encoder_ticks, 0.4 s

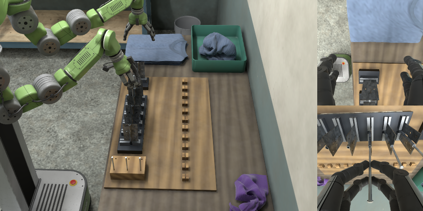R joints -35 4 78 41 30 -127 -16, 565 67 240, 43 -1 -90, 0 100 -1, 1, tips 18 -8 147, 18 9 147, -18 6 146, -18 -7 146. L joints 29 26 72 12 123 139 -83, 549 479 218, 0 7 -100, 100 0 0, 126, tips 19 74 146, 18 -74 147, -18 -74 146, -18 74 147. Torso joints 743. Base. Camera 751 -1300 1369, -4 73 -68, 100 5 -2
1648,2095,2932,2516,2392,603,1870,1,18,-8,147,18,9,147,-18,6,146,-18,-7,146,2381,2349,2863,2188,3451,3627,1099,126,19,74,146,18,-74,147,-18,-74,146,-18,74,147,743,0,0,2048

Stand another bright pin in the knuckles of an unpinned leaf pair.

1650,2093,2921,2520,2384,618,1861,0,18,-4,146,18,1,144,-18,1,145,-18,-4,145,2381,2349,2863,2188,3451,3627,1099,126,19,74,146,18,-74,146,-18,-74,146,-18,74,146,743,0,0,2048
